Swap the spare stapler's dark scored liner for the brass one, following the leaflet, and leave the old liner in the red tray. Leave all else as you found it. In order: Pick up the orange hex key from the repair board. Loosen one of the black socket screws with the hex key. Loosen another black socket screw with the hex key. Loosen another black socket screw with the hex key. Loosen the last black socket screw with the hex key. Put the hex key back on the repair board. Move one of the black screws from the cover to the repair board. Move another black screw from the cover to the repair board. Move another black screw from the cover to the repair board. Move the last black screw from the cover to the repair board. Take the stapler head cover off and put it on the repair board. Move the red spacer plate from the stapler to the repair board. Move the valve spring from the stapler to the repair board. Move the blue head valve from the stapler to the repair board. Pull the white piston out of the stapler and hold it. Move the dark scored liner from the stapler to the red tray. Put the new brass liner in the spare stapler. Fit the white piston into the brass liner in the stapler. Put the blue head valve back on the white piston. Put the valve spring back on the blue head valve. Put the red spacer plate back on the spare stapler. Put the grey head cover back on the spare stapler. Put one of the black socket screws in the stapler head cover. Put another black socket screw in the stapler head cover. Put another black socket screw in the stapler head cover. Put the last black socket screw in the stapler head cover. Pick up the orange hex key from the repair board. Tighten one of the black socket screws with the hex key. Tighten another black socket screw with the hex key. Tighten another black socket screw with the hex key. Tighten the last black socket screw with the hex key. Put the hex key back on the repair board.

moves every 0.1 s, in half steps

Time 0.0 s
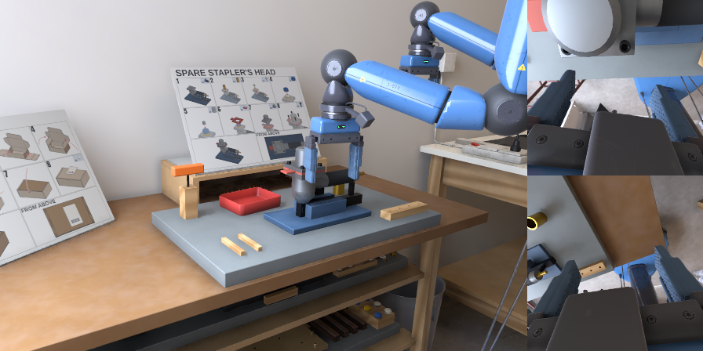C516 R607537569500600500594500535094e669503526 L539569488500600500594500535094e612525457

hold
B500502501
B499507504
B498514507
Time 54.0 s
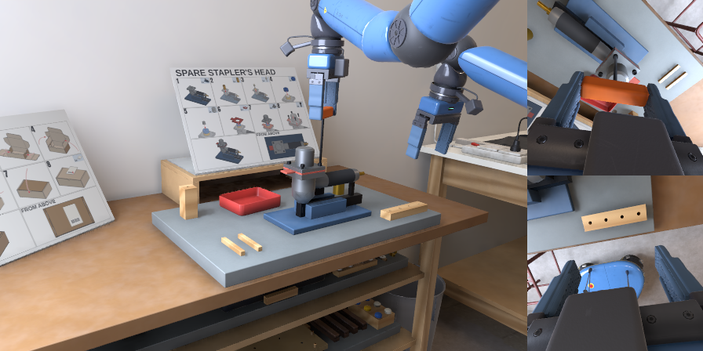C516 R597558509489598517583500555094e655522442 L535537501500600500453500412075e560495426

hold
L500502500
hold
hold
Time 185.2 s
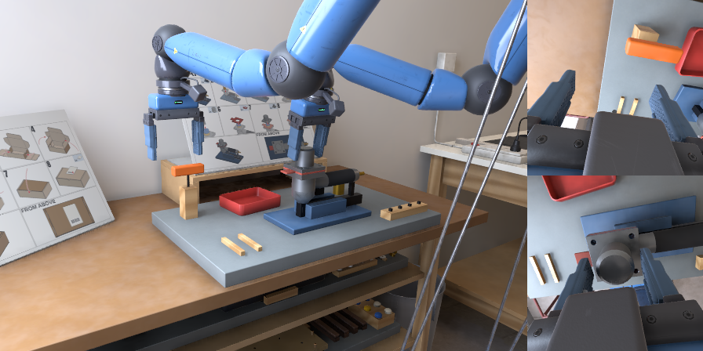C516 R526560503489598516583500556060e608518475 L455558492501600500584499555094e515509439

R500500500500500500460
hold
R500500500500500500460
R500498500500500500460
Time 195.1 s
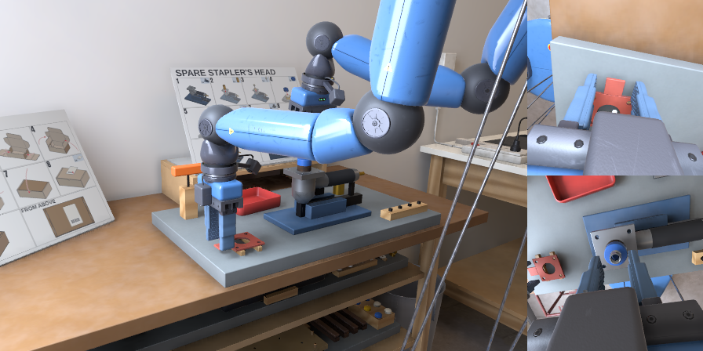C516 R526554502489598517584500555032e607518475 L482594458501600500444500583045e546525411

R500522500 L500498500
R500522500
R500518500
R500510500
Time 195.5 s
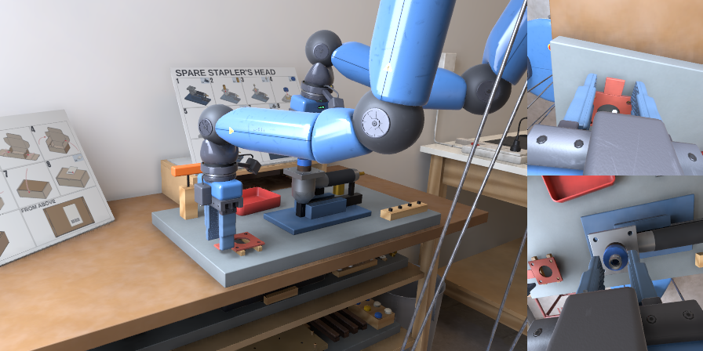C516 R526559502490598517584500555032e608518475 L482594458501600500444500583045e546525411

hold
L500500500
R500500500500500500468
hold
hold
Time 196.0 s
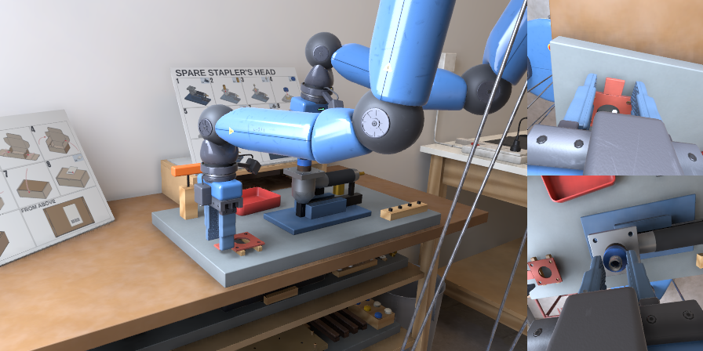C516 R526559502490598517584500555021e608518475 L482594458501600500444500583045e546524411

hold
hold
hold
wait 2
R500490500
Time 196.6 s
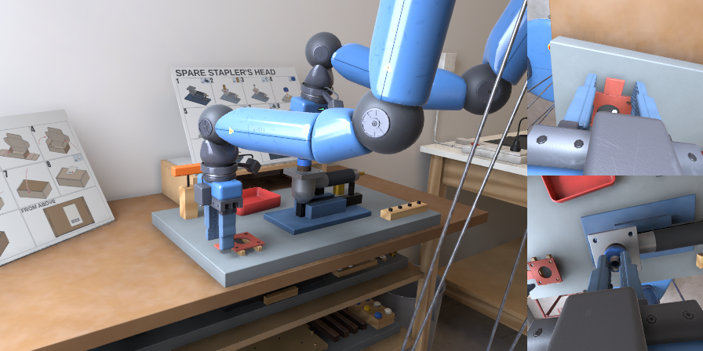C516 R526559502490598517584500555015e608518475 L482594458501600500444500583045e546524411

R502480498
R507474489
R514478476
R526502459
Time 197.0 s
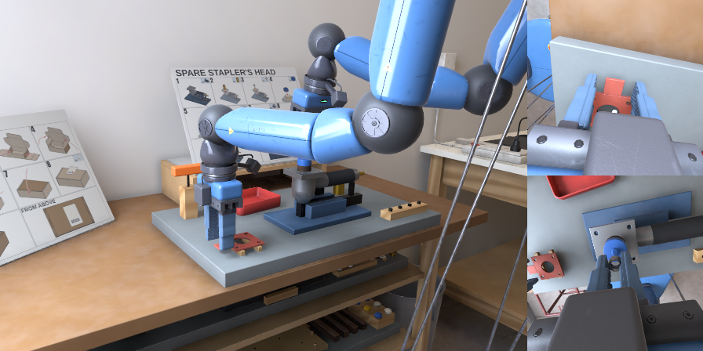C516 R527555500489598517584500555016e609518474 L482594458501600500444500583045e546524411

R534530444
R534558444
R531580450
R524594461
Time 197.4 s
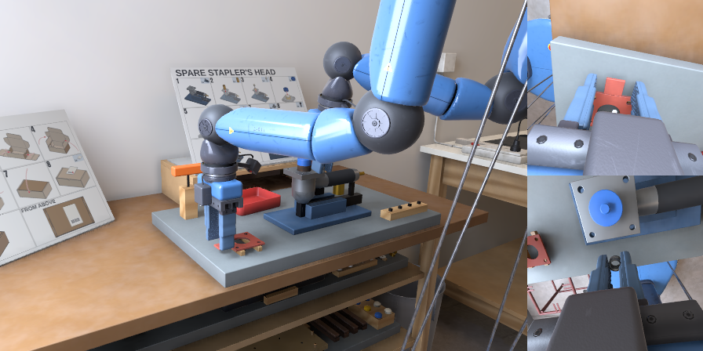C516 R534567488490598517584499555015e619522470 L482594458501600500444500583045e546525411

R515598472
R510598483
R507590489
R504568496
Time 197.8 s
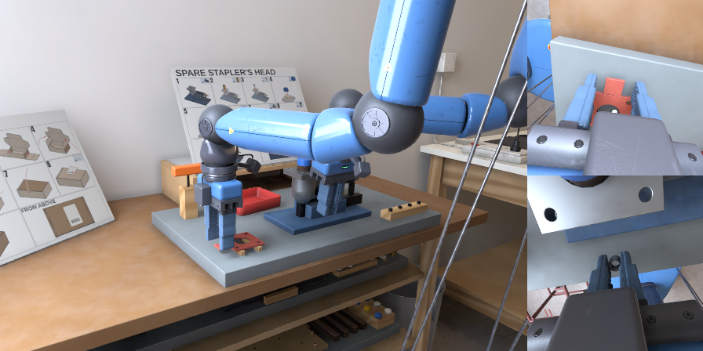C516 R537588484490598517584499555015e622523469 L482594458501600500444500583045e546524411

R500544498
R500532500
R502526500500498502517
R500514500
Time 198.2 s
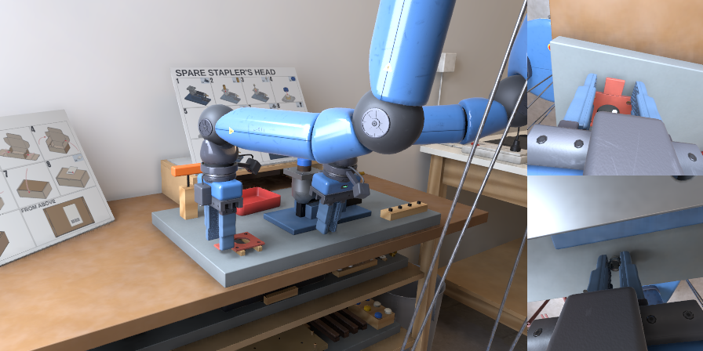C516 R537597483489598517583500555015e622523469 L482594458501600500444500583045e546524411

R500504500500500500500
hold
hold
hold
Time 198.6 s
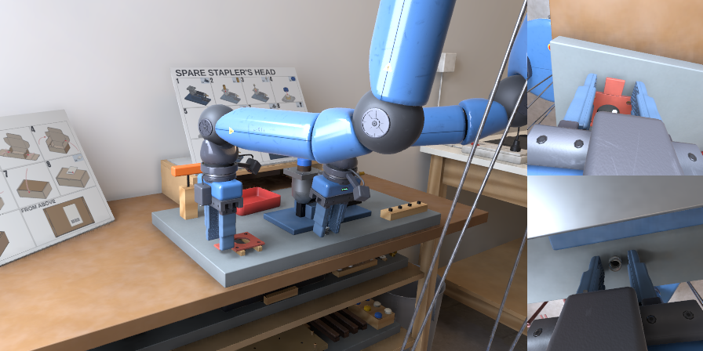C516 R537597483489598517583500555032e622523469 L482594458501600500444500583045e546525411

R500496500
R500486500
R500476500
R500482500
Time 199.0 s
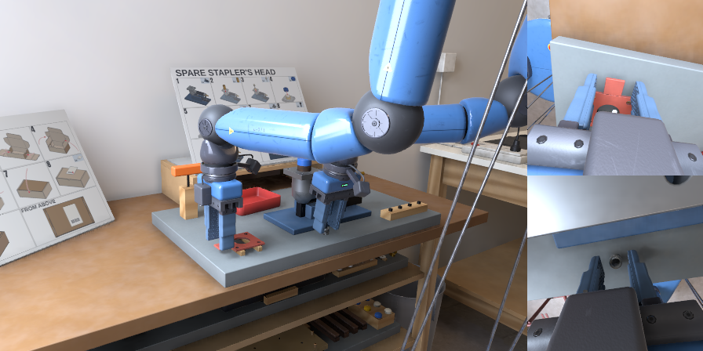C516 R537595483489598517583500555032e622523469 L482594458501600500444500583045e546524411

hold
hold
R500474500
R498446502500500500504
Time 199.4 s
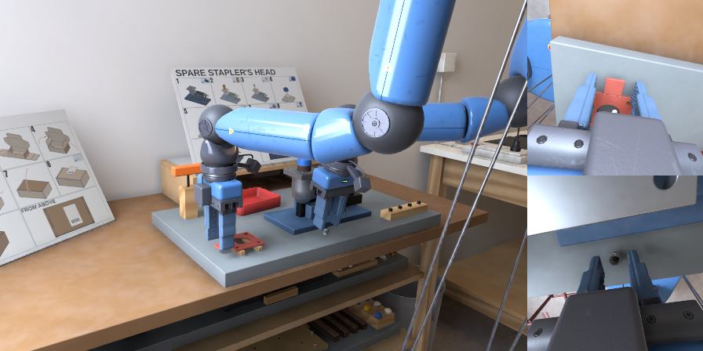C516 R537592483489598517583500555032e623523469 L482594458501600500444500583045e546525411

R497426506
R495416511500500500513
R490412517
R485414526500500500506
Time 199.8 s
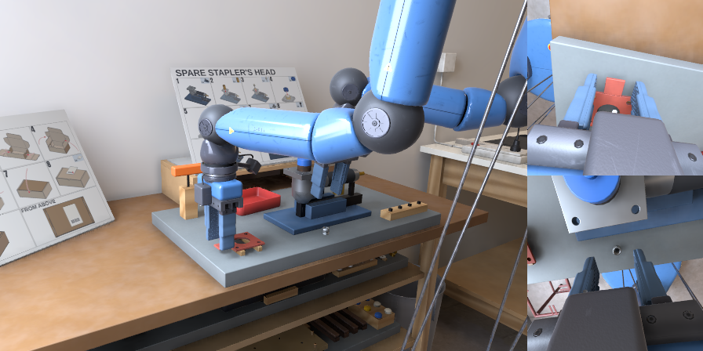C516 R536574486488598517583500555045e622523469 L482594458501600500444500583045e546524411

R478420535
R473428545
R469442552
R467460554
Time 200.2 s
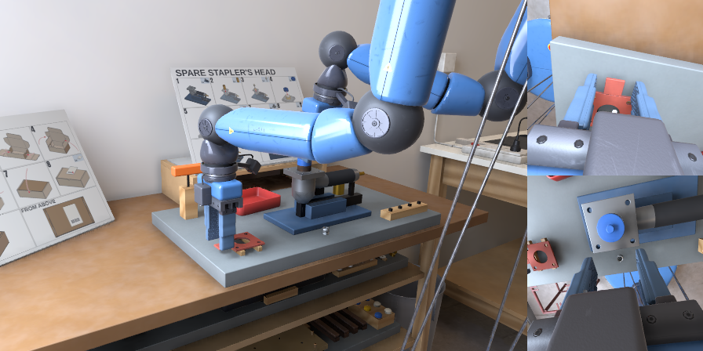C516 R530558495488598516583501556050e613520472 L482594458501600500444500583045e546524411

R474486543
R483506528
R493508513
R500502504
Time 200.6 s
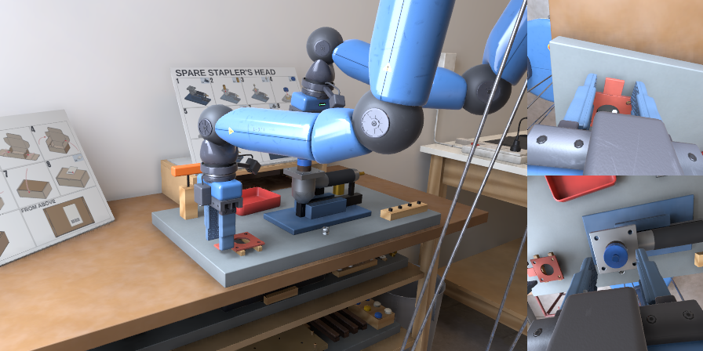C516 R526557502489598516583500555050e608518475 L482594458501600500444500583045e546525411

hold
R500498500
R500502500
R500512500
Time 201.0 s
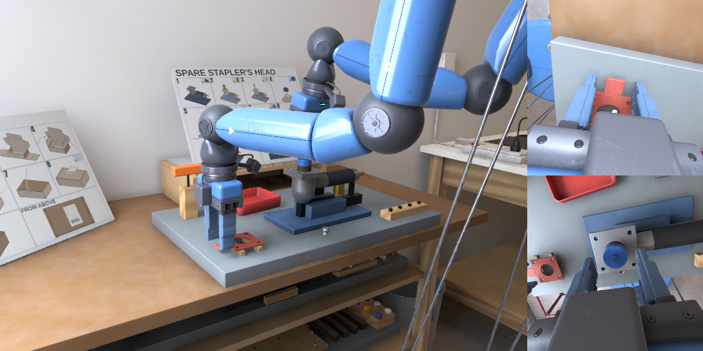C516 R526557502489598517583500555050e608518475 L482594458501600500444500583045e546524411

R500524500
R500526498
R500522498
R500512500
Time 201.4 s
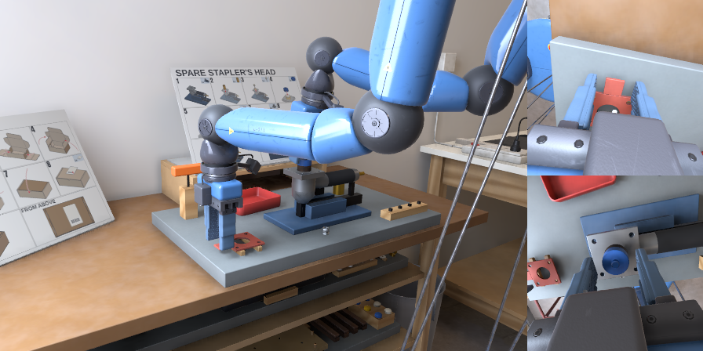C516 R526562502489598517583500555050e609518475 L482594458501600500444500583045e546524411

R500504500
R500500500
R500500500500500500460
R500500500500500500460
R500498500500500500460
hold
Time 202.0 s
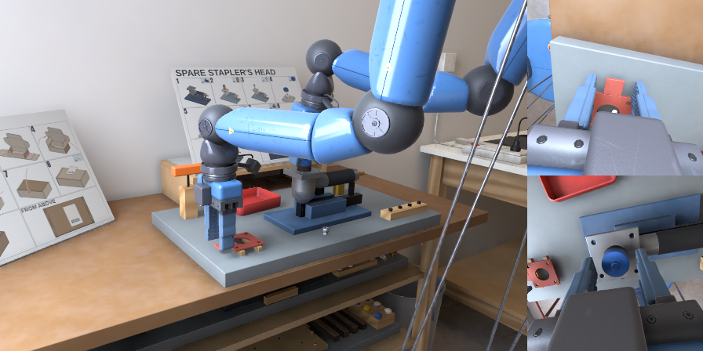C516 R526563502489598517583500555050e609518475 L482594458501600500444500583045e546524411

hold
R502500500500500500460
hold
R500500500
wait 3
